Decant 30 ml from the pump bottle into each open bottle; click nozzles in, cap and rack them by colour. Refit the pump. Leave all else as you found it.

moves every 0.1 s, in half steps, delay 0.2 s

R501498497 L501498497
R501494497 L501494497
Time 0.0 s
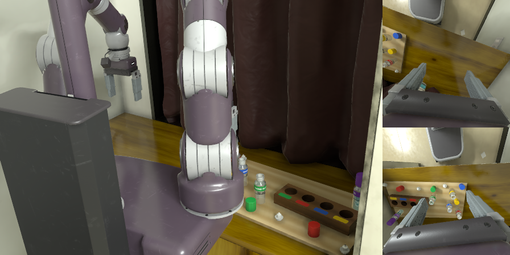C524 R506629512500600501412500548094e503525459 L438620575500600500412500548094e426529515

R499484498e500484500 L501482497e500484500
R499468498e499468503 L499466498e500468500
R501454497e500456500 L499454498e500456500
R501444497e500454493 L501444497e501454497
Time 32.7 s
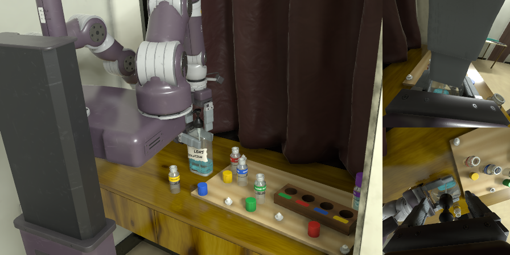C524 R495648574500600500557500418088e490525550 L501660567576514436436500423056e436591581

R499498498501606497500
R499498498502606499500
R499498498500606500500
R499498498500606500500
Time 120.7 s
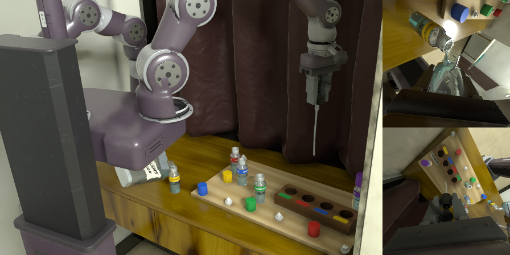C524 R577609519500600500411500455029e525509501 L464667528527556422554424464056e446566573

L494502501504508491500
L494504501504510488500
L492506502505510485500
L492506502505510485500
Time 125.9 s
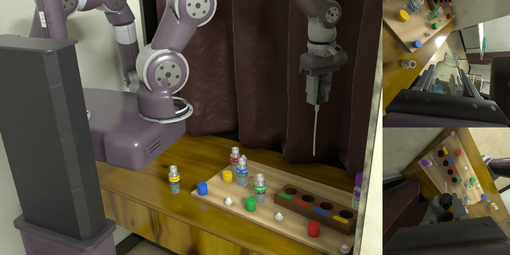C524 R577609519500600500411500455029e525509502 L472637540545554428489424436056e435539572

L529496529512502469500
L531496528513504467500
L532496530514504466500
L533494531514502466500
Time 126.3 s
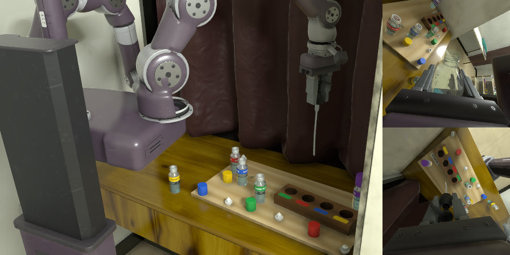C524 R577609519500600500411500455029e525509501 L480636547556547432468436430056e433542573

L531494532513502464500
L533496531513504464500
L532498530514504466500
L532502530514502466500
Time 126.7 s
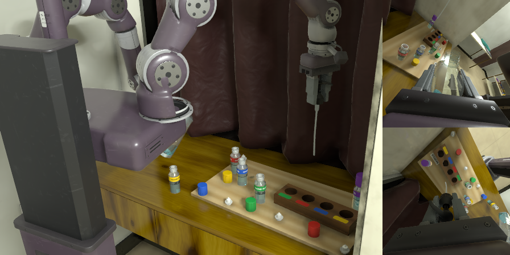C524 R577609519500600500411500455029e525509501 L486635553564539434454452426056e433546575

L530512531514502466500
L530526531513502467500
L530550531513504467500
L529572529513502467500
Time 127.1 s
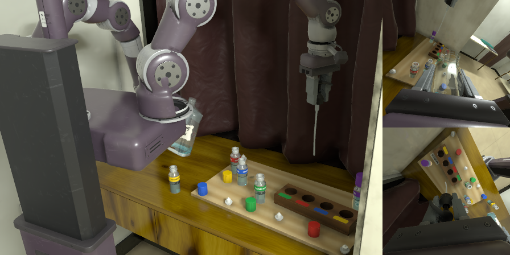C524 R577609519500600500411500455029e525509501 L494637560571529436442473423056e434555578

L524586525511500472500
L519586519510500478500
L511568514509500483500
R495496499 L505546509505500490500
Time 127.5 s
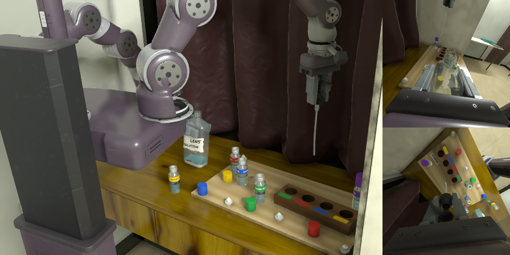C524 R577609519500600500411500455029e525509501 L500652565575517436436493424056e437577581

R484494508500498500500 L502522503
R467494520500496500500
R442490535500490500500
R421486550500486500500
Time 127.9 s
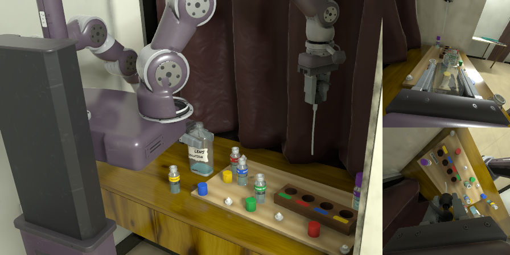C524 R575609520500600500411500454029e524509502 L502660567576514436435500424056e436591581

R405482562500484500500
R393484567501482502500
R390484569501482502500
R390482569501482502500
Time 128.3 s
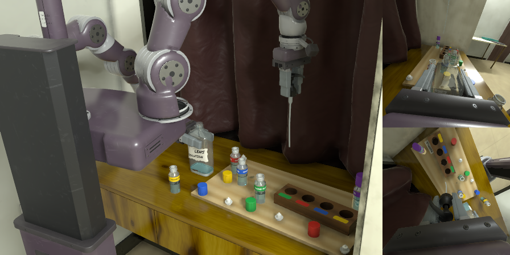C524 R556606533501600499417500444029e511502506 L502660567576514436435500424056e436592581

R388482570501482502500
R389482572501482502500
R389482572501480502500
R391484571502480503500
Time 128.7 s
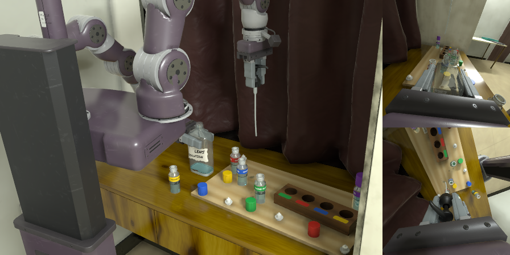C524 R533603548501600499425500434029e498499510 L502660567576514436435500424056e436592581

R391484568502484503500
R396486568502486503500
R403490563501490502500
R414494554501494502500
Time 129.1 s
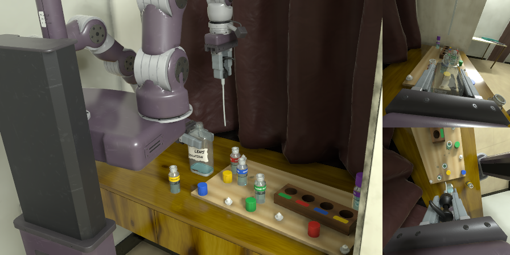C524 R513600561501600499433500426029e491498513 L502660567576514436436500424056e436592581

R433496543
R455500530
R476512514
R490526503
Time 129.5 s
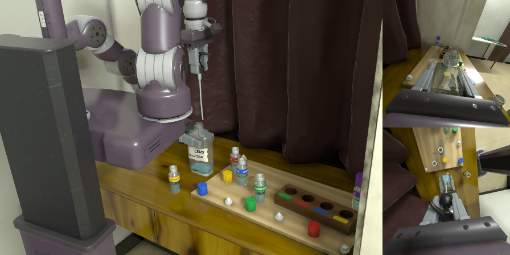C524 R497600571501600500436500424029e485499518 L502660567576513436435500424056e436592581

R497540499
R500550500
R501568502
R501582502
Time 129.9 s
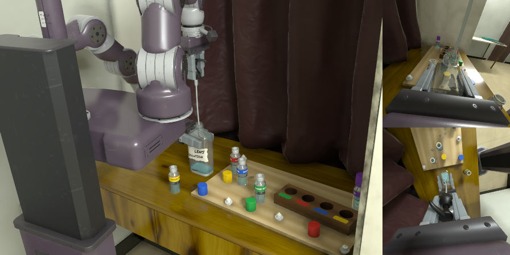C524 R495607573500600500436500424029e485501522 L502660567576514436436500424056e436591581

R500590500
R500592500
R499590498
R499584498
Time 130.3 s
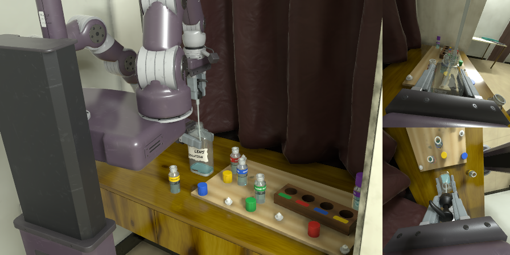C524 R495627573500600499436499424029e488512535 L502660567576514436436500424056e436591581

R499564498
R500544500
R499522498
hold
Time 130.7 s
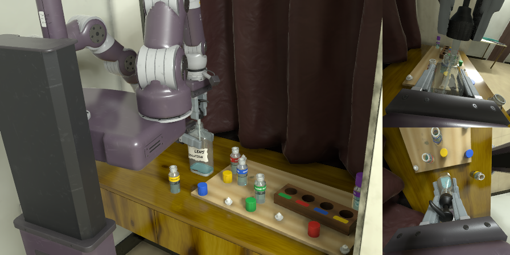C524 R496641573500600500435500424029e489521543 L502660567576514436435500424056e436591581

hold
hold
hold
hold
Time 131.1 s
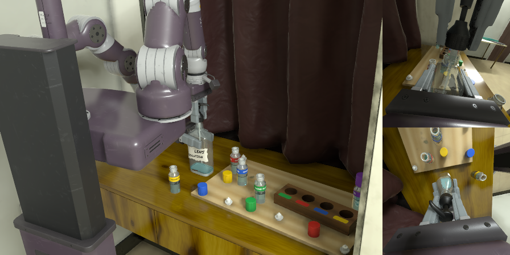C524 R496642573500600500435500424029e489522544 L502660567576514436435500424056e436591581

R500498500
R502498499
hold
hold
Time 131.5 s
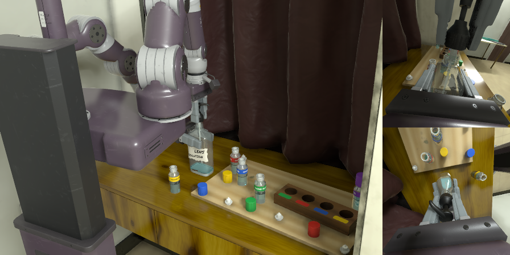C524 R496642574500600500435500424029e489522544 L502660567576514436435500424056e436591581

hold
R497506499
R496512500
R496514500
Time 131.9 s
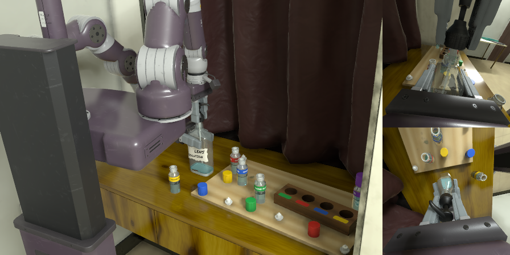C524 R496642574500600500435500424029e490522544 L502660567576514436435500424056e436591581

R497512499
hold
R500502496
hold
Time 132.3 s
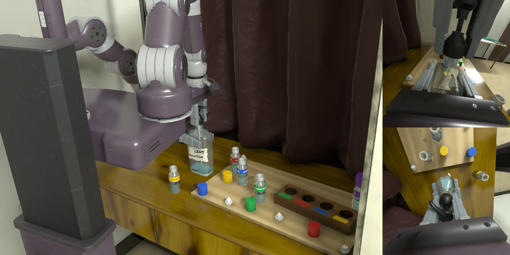C524 R495645574500600500435500424029e490524546 L502660567576514436435500424056e436591581

R499498498
hold
R499502498
R499508498500500500528
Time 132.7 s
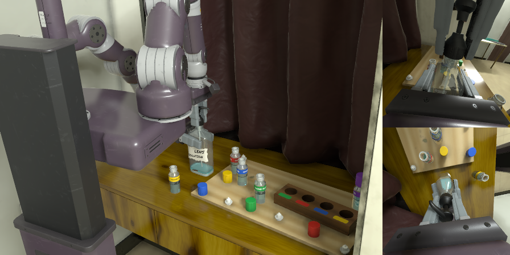C524 R495645574500600500435500424029e490524546 L502660567576514436435500424056e436591581

hold
hold
hold
R499494498
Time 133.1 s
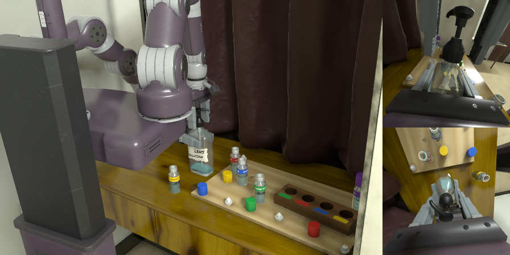C524 R495647574500600500435500424057e490525546 L502660567576514436435500424056e436591581

R499476498
R499450498
R499418498
R500396500
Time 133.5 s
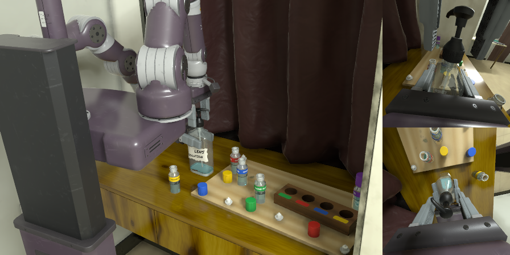C524 R495643574500600500435500424057e490524545 L502660567576514436435500424056e436591581

R499404498
R501432497
R503470493498508501500 L495490508500498500500
R503498486498518501497 L488480519500494500500
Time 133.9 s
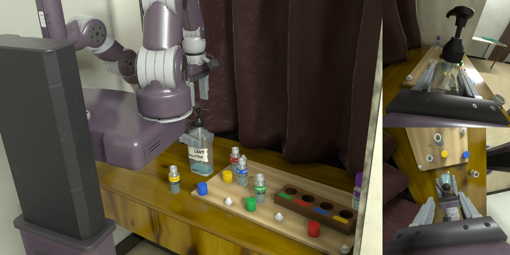C524 R495625573500600500435500424057e487511535 L502660567576514436436500424056e436591581

R506520475499532498500 L476478545500488500500
R509530464501544497500 L461488570500480500500
R513542452500560500497 L445494591500474500500
R517550443500572500493e527518514 L440494606500470500500
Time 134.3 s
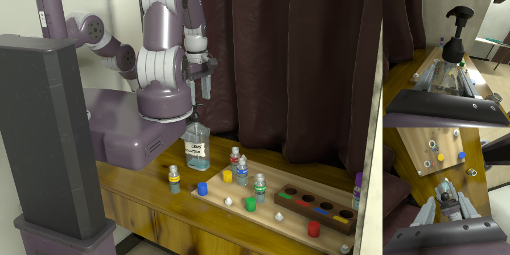C524 R497625570500600500423500436054e488510533 L498657574580514441441500420056e434588583

R521558434500584500500e532526518 L437494613500468500500
R522564428499592498496e536534518 L437496615502468499500
R524568424499598498500e543542516 L436498614502468499500
R524568424501598497496 L437494615500468500500
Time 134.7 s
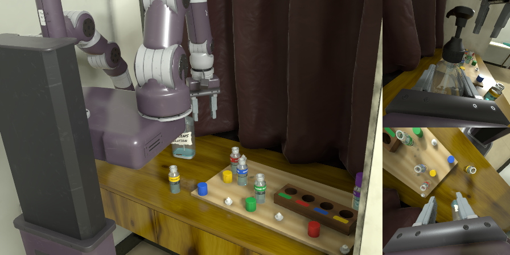C524 R501637558499600500401499486043e493513535 L486657596590514460459499409056e421587590

R524568424501598497500e557554517 L437494615500466500500
R523566423500598500496e566562516 L436494614500466500500
R524568424500598500500 L434496615500468500500
R524568427499596498497 L436496611501468502500
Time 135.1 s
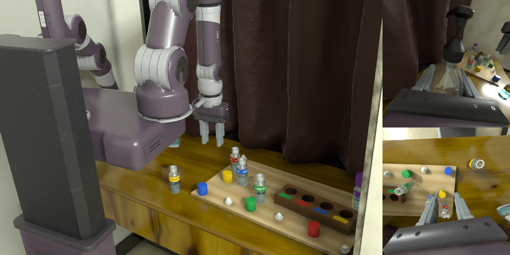C524 R507652543500600500416500555035e503523538 L472656621597514481481500402056e408589596

R522562433499588498500 L446500596501472502500
R518554438499580498500 L457508575502478499500
R516546449501566497500 L473518544502486499500
R513538459501554497497 L488524519500492500500
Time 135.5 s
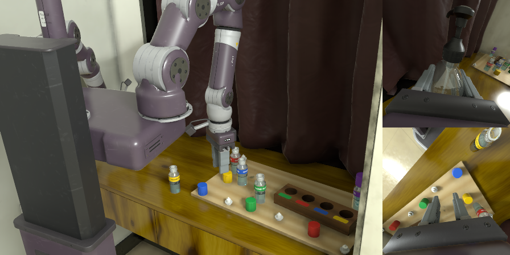C524 R512667526499600500476500597032e522542536 L459657644599514502502500400056e397596599

R510526470500538500500 L498516504
R506516480500524500500
R504508491499512498500
hold
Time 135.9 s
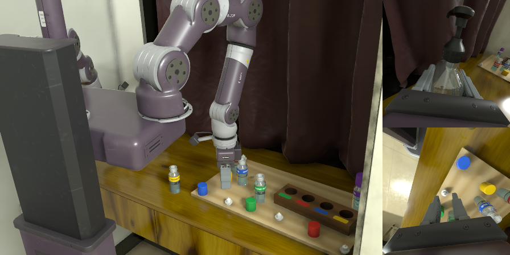C524 R514673520499600500504500600029e528548532 L458660646599514506506500400056e396600598

hold
R499498498
L501502497500500500525
hold
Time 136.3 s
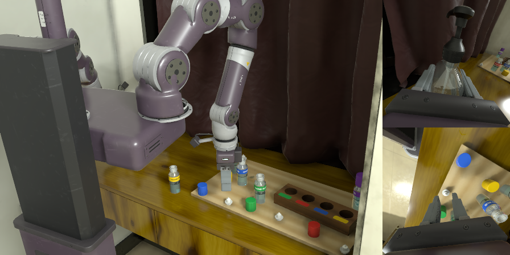C524 R514674520500600500508500600029e529550532 L458660646599514506506500400056e396600598

hold
hold
L496496498
L485492498
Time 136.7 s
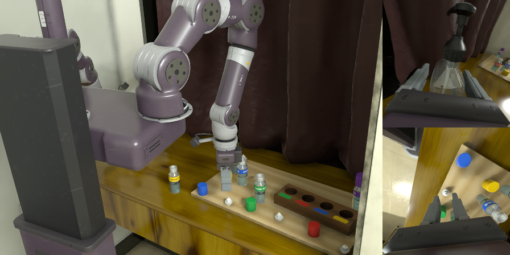C524 R514674520500600500507500600029e529550532 L458661647599514506506499400081e397601598

L467488496
L455486495
L448482494
L443476495
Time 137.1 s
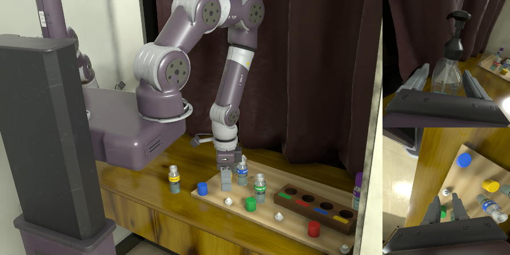C524 R514674519500600500507500600029e529550532 L453659646599514506506500400081e394599598

L443464495
L453436496
L467408496
L485386495
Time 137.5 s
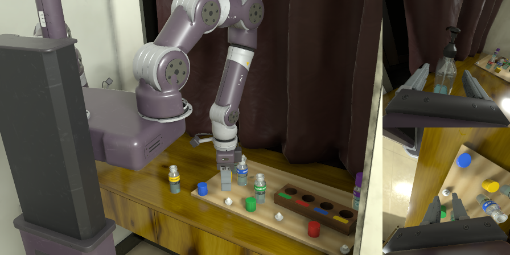C524 R514674520500600500507500600029e529550532 L441654646599514506506499400081e387593599

L499378491500504500500
L514390466501516502500
L528414434503530501495
L540450403504542502500
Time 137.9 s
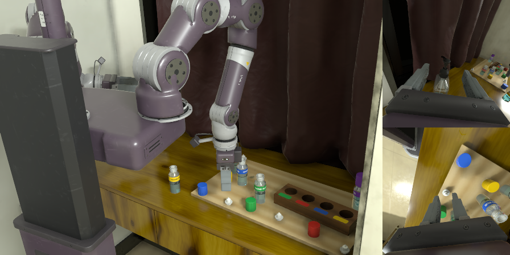C524 R514674519500600500507500600029e529550532 L439628643599515503503500400081e385566598

L546480386502550503496
L548496378502554503500
L547498376502556503497
L545498377502556503500
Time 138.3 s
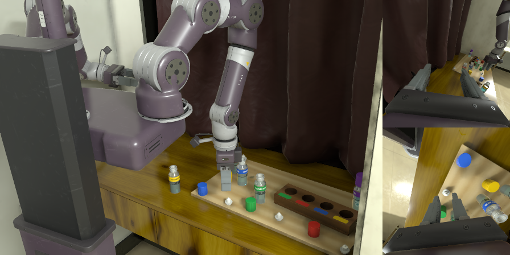C524 R514674519500600500507500600029e529550532 L448623621594517472471501404072e392558596

L543500378502554503496
L543500378502554503500
L540498377504554502497
L539498378502554503500
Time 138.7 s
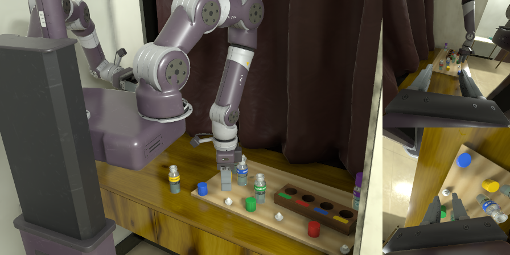C524 R514674519500600500507500600029e529550532 L457623596577521439438502422065e404554593

L538500381502554503497
L539500383503554505500
L537506387503552505500
L529538405502544503500
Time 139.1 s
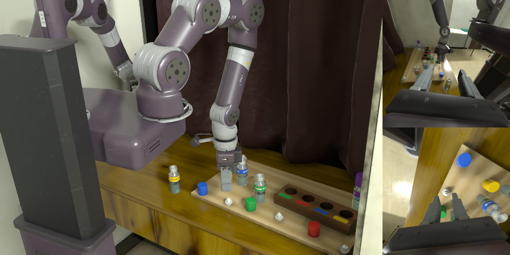C524 R514674519500600500507500600029e529550532 L464623575552523418416501447059e416552589

L521574431501534502500
L511602463500518500500
L502618485502506499497
L497626495502500499497
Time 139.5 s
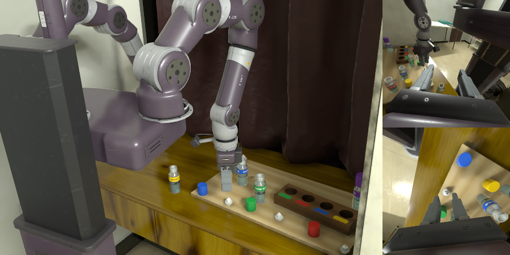C524 R515674519500600500507500600029e528550532 L470633557526526407404499473059e431558583

L498626497
L498618497
R499498498 L499606498
L499580498
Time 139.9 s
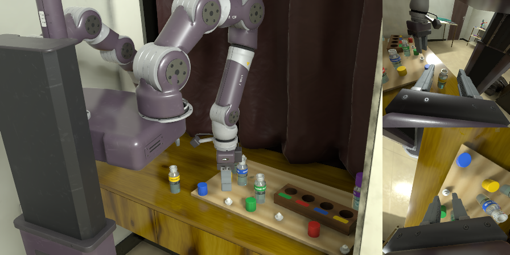C524 R515674519500600500507500600029e529550532 L470662557525525406403500474056e434588584

L499554498
L499526498
hold
L499500498
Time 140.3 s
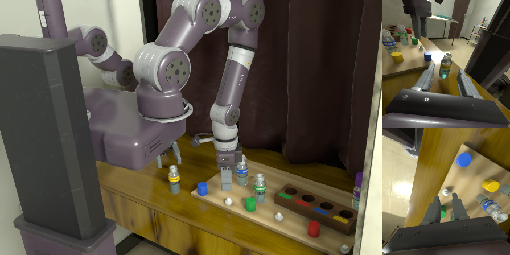C524 R515674519500600500507500600029e529550532 L470674557525525407403500474056e433600582

hold
hold
hold
L500500500
